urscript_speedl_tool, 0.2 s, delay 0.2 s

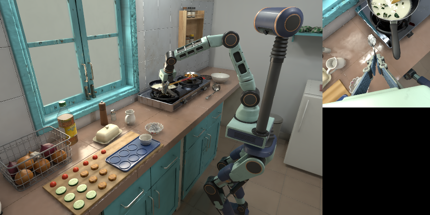R 22 519 1409, -13 90 42, 88 -9 47, 6. Base. Camera 750, 0 42 91, 100 0 0

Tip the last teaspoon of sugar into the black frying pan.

speedl(in_tool([0.189, 0.075, 0.112, -0.20, -0.05, 0.45]), a=5)
rq_move(255)
set_base([0.000, 0.000, 0.00])
